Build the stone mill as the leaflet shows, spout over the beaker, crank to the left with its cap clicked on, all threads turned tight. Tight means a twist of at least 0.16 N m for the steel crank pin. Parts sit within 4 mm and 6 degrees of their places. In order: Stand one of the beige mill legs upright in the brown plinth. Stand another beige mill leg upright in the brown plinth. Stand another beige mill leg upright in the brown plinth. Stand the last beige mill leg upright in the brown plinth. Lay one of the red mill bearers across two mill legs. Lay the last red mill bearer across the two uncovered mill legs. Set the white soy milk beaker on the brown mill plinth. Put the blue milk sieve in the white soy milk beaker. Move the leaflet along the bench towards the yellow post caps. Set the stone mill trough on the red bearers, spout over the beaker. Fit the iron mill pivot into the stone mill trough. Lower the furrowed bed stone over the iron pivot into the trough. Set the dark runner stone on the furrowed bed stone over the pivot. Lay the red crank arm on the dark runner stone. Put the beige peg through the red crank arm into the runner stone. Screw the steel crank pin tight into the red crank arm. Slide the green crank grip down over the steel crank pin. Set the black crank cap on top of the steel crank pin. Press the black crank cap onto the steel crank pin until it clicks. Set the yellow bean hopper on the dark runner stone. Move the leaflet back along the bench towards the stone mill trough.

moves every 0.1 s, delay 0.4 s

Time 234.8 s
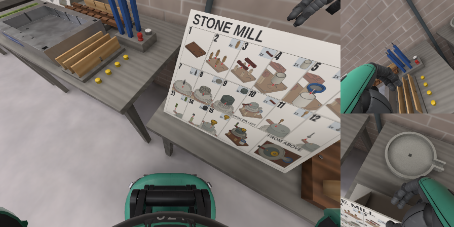C562 R559526312445581477543550575030t515525625i524569626m506569626r490540566l479539560e620522250 L404506303511597523459526413050t515486624i524421626m506421626r490460566l479461559e370534227 E500542

R496520488
R497512494
hold
R500500500
hold
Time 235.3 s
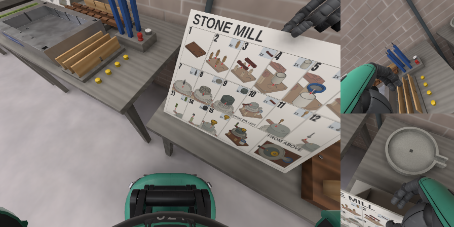C562 R558533308446581477543550575030t515525625i524569626m506569626r490540566l479539560e623524244 L404506303511597523459526413050t515486624i524421626m506421626r490460566l479461559e370534227 E500542

hold
Rt500507500i500494500m500494500
hold
Ri500494500m500494500
Rt500506500i500494500m500494500
Rt500505500i500494500m500494500
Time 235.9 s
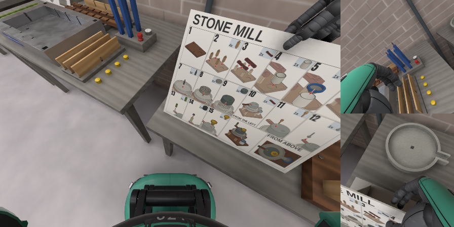C562 R557536306445581477543550575030t515525625i524569626m506569626r490540566l479539560e623525242 L404506303511597523459526413050t515486624i524421626m506421626r490460566l479461559e370534227 E500542

Rt500505500i500494500m500494500
Rt500505500i500494500m500494500
Rt500505500i500494500m500494500
Rt500505500i500494500m500494500
Rt500503499i500497499m500498499
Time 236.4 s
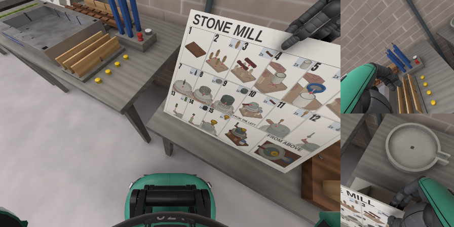C562 R557536306445581477543550575010t515535625i524559626m506559626r490540566l479539560e623525242 L404506303511597523459526413050t515486624i524421626m506421626r490460566l479461559e370534227 E500542

Rt500508497i499496498m500496497r500500499l500500499
Rt501515494i498494497m499494496r500500497l500500497
R498496496502500500500t502519492i498491496m499491495l501500497
R494489489504500498500i498491496r500500497
R488480479508500495500i498490496m499490495r500500497l501501497
